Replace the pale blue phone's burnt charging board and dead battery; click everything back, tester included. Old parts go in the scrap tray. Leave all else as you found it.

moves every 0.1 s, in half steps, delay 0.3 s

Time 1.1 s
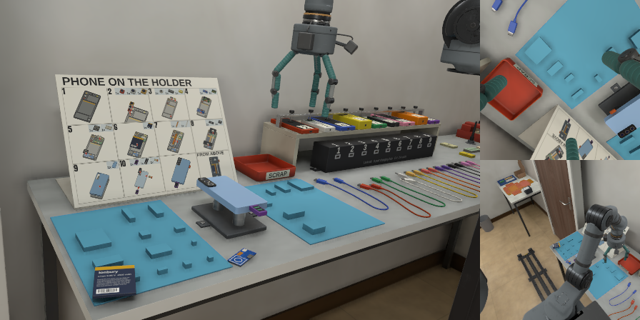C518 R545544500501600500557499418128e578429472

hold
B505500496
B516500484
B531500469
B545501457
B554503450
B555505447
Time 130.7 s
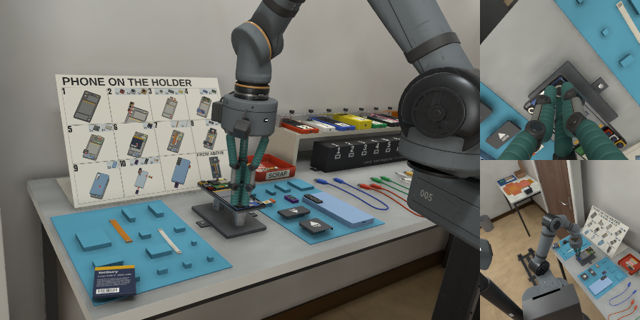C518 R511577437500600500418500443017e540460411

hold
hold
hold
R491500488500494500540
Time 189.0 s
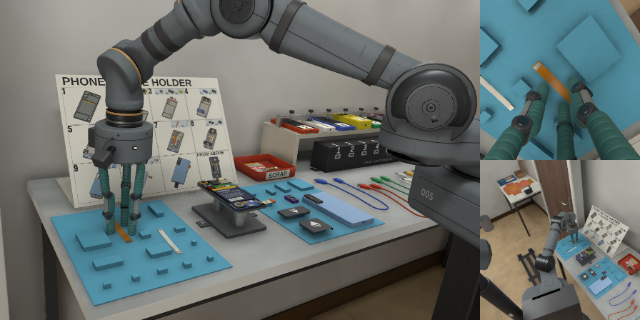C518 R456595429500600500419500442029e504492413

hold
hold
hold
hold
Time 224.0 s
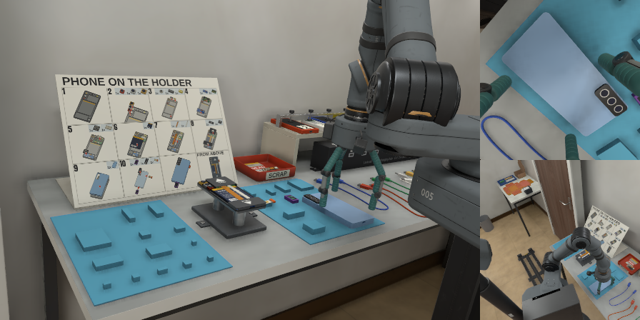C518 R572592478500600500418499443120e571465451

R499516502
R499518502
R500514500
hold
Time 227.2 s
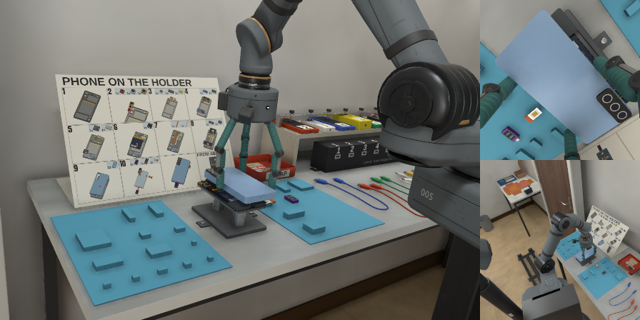C518 R510577455501600500418501443107e538462424

hold
hold
hold
R500506500
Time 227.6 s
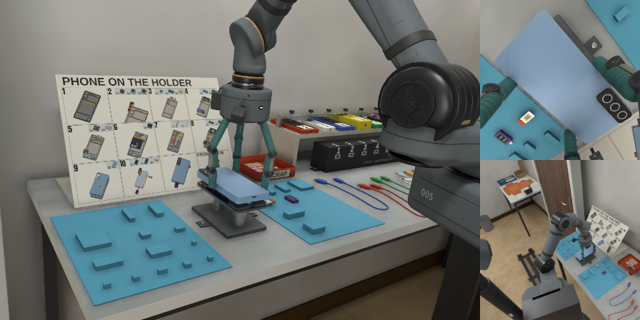C518 R509577455500600500418500443107e538462424

R500514500
R500516500
R500514500
R500514500
R500516500
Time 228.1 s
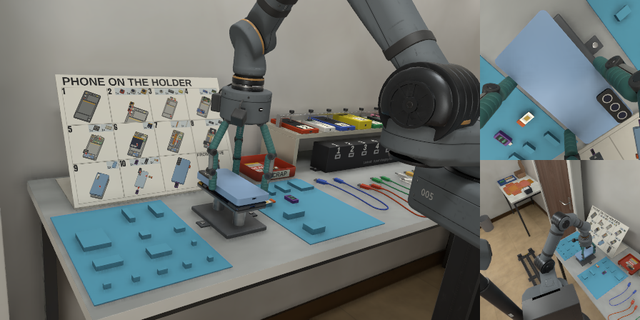C518 R509579455500600500418500443107e537463425

R500510500500500500500
R500504500500500500510
R500500500500500500507
R500500500
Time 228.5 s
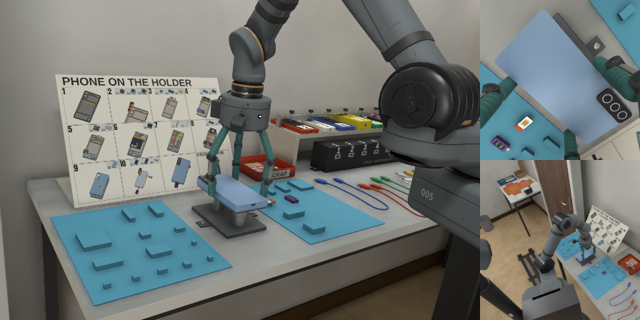C518 R509582455500600500418500443107e536464426

hold
R500498500
R500492500
R500484500
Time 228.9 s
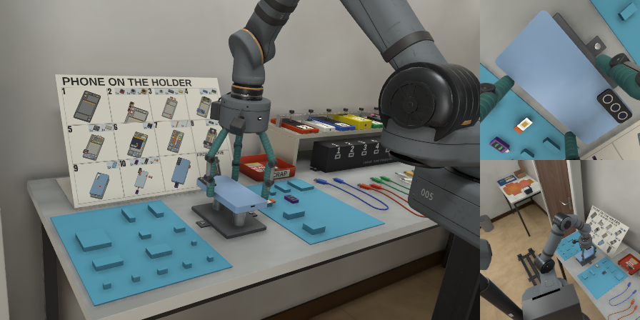C518 R509582455500600500418500443114e536464426

R500480500
R498482499500500500490
R492488494
R485496491
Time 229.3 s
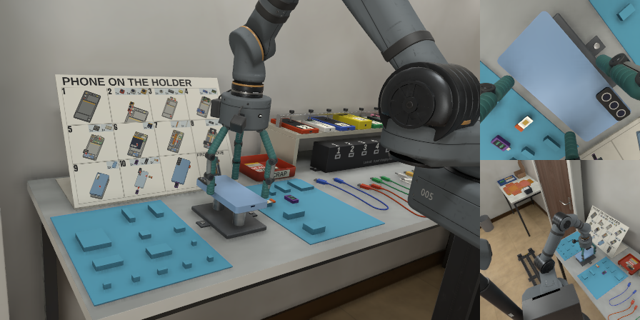C518 R509579455500600500418500443114e537463425

R478500486
R475502483
R476500482
R478500483
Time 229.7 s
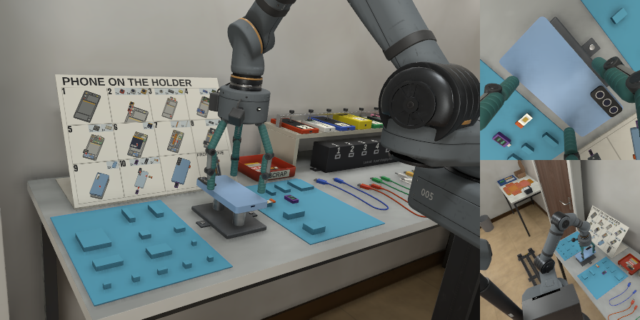C518 R507577454500600500418500443104e536463423

R478500486
R481502488
R490508493
R497514498
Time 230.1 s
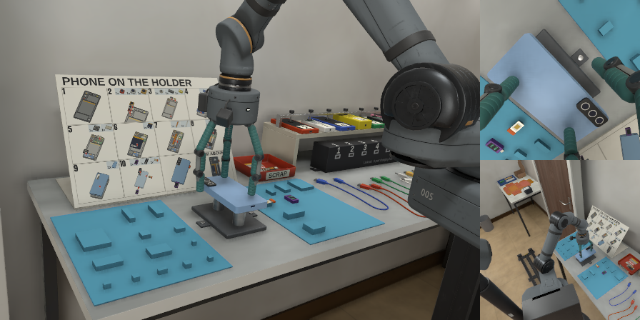C518 R501577450500600500418500443104e533463421

R500520500
R499524502
R499528502
R499534502
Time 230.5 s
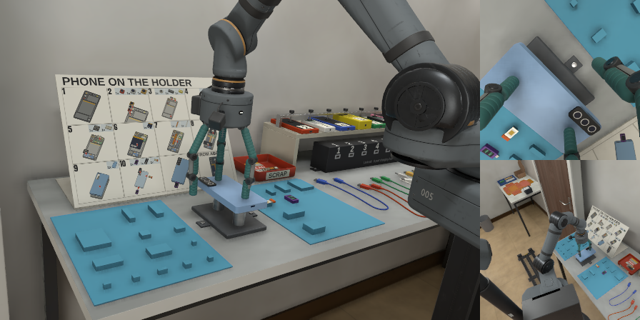C518 R500580449500600500418500443104e532465421

R499536502
R499532502
R499518502
R499502502
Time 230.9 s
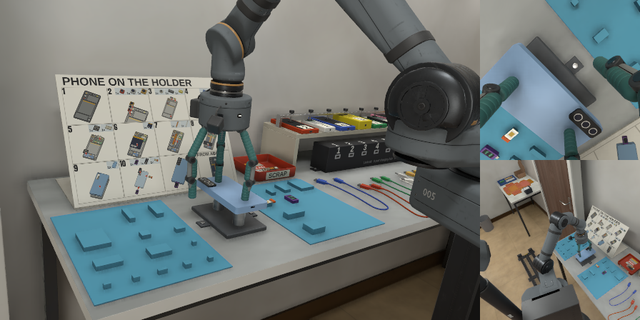C518 R500580449502600501418503443108e530466421

R499488502
R502476501
R503478500
hold
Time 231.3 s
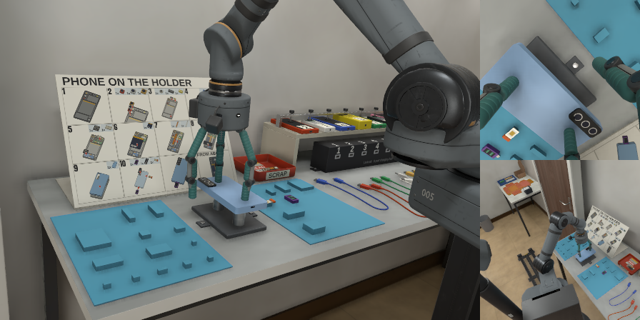C518 R499579449501600501418502443104e531465421

hold
hold
R505494504498500503500
R511490511495500506460
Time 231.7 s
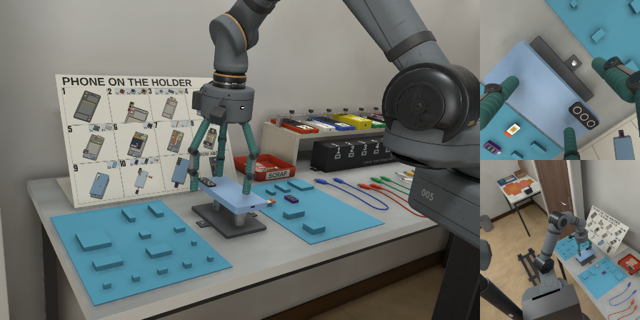C518 R500576449500600500418500443104e533463420

R527492524489500517460
R543498536483500525460
R551500545481500528460
R551502545481500528460
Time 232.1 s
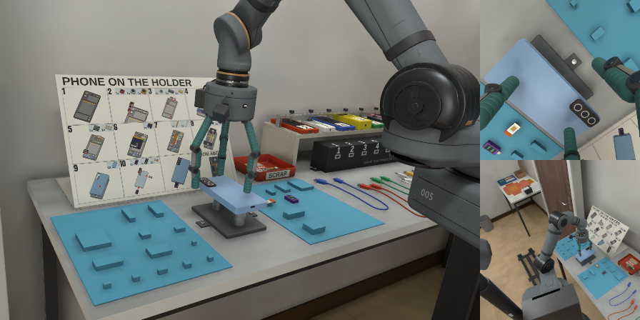C518 R501575450496600497418495443101e537461423

R547510541481498528460
R546516538481498528460e551532582
R548520542481500528464
R553522543480500530500
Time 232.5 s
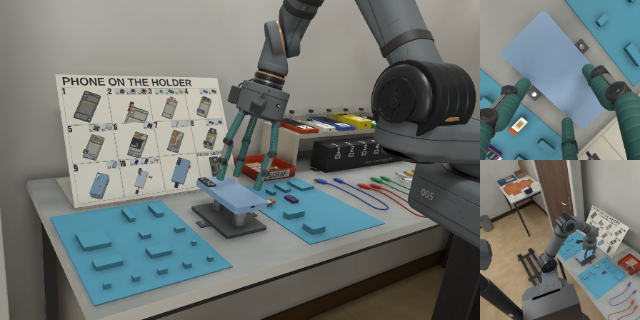C518 R513576461473594481422467446064e549462439

R553524543480498530500
R553524546480500530500
R553524543481500531500
R551526539482500529500
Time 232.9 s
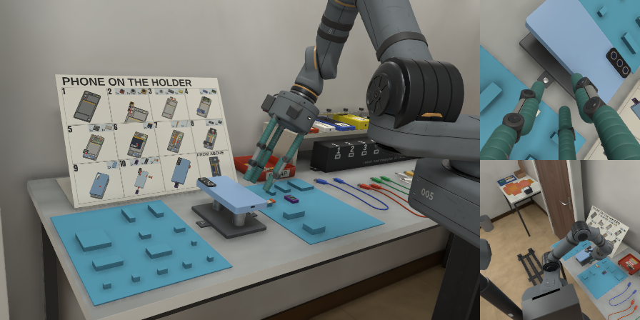C518 R522580469455584469431446453032e562472460

R535530530487500520500
R518530516493500510500
R505520504
hold
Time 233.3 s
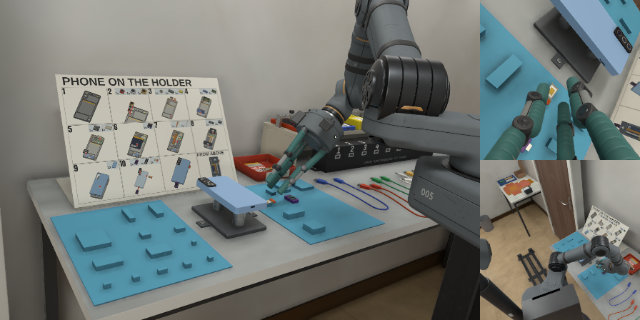C518 R533585478438567458445425462028e576487480

hold
hold
R495504496504500495500
R489506491506500492500
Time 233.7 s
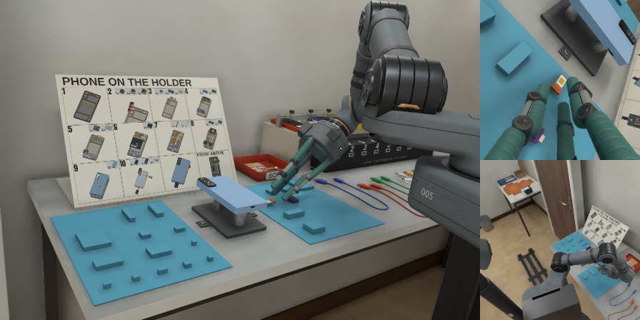C518 R534588479437564456447423464028e578490482

R487506490505500494500
R489510491
R491510495
R491508495
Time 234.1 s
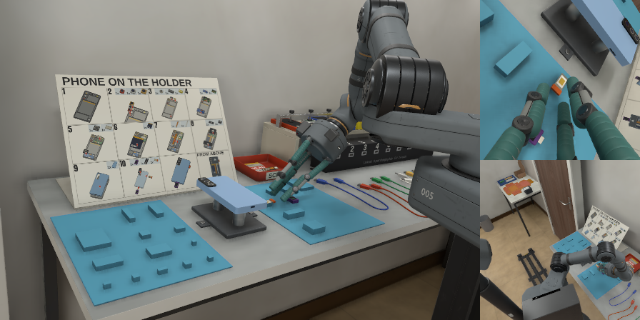C518 R533589478439567458445426462028e575488479

R495506496
hold
hold
R500500500501500498491
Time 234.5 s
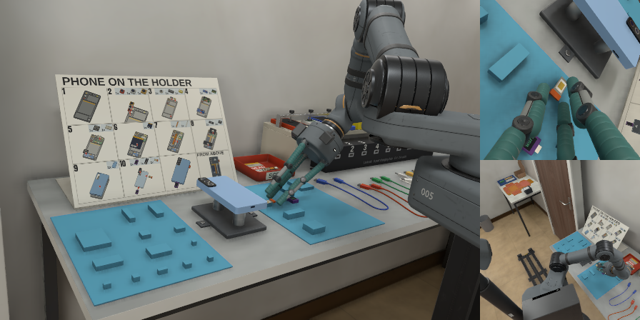C518 R531591477439568459444427461028e574489479

hold
R500500500500500500500
R500500500
hold
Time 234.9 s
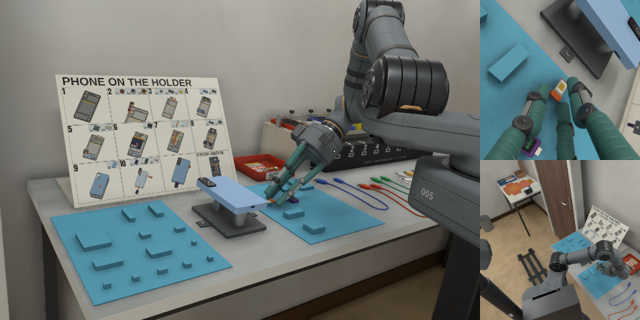C518 R531591477440569459444427461024e573489479

hold
R496490499
R488478499499500502500
R465468496498500503500
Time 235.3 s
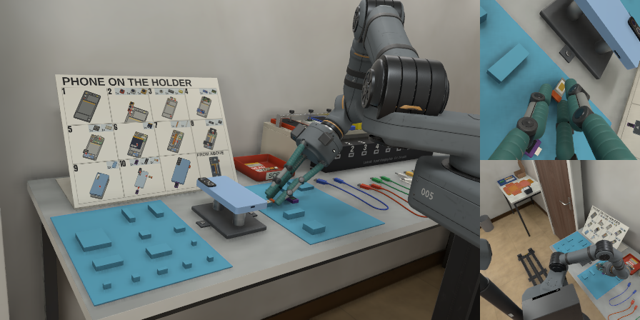C518 R531591477440568459444427461021e573489479

R442460493496500505500
R437464490496500505500
R449472491496500505500
R463482492
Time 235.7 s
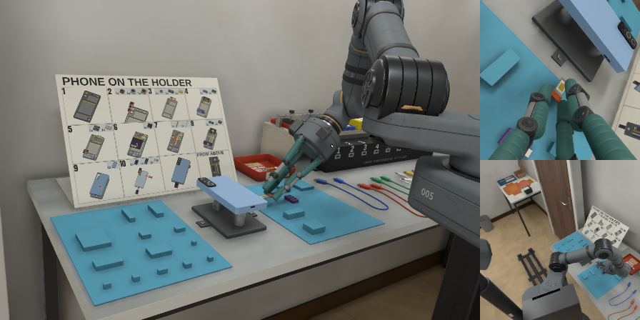C518 R526586476439567458445426462021e569485476

R476490494500500503500
R486496495500500503500
R497498498
hold
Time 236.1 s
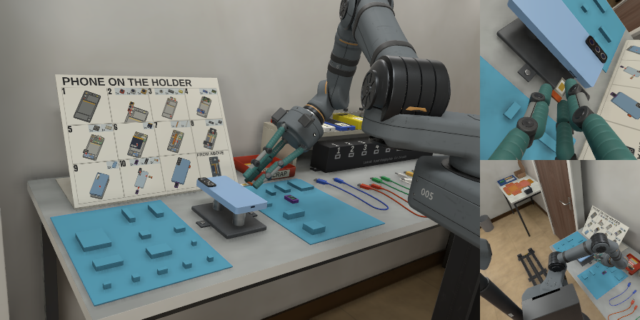C518 R516580474437565457446424463021e564483473

hold
hold
R495502496
R492504494501502498500
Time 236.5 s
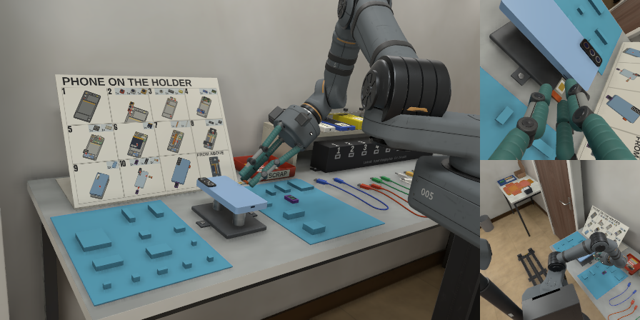C518 R515580474437564457447423463021e564483473

R490502493
R492500494
R495500496
hold
